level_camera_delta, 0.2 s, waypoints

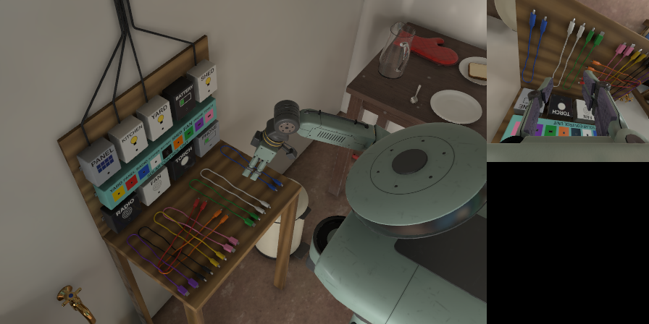R 30 1069 884, -33 94 11, -30 0 -96, 52. Base. Camera 1250, 0 77 64, 100 0 0

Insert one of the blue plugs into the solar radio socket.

R507508507499476498476 B500500500
